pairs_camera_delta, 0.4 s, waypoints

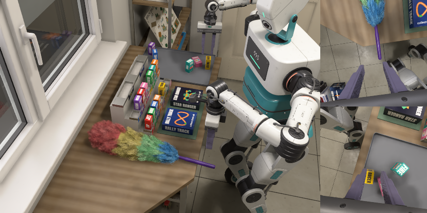R 264 -305 2009, -2 86 50, -99 -7 9, 38. L 199 134 1421, 0 74 68, 25 -66 71, 50. Base. Camera 1255, -1 -74 -67

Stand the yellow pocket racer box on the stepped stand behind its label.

R: position x=+12 y=+2 z=+25 rotation rx=+0.3 ry=+0.0 rz=-0.6 | L: position x=+0 y=+0 z=+0 | base forward=+0 left=+0 turn_left=+0.0
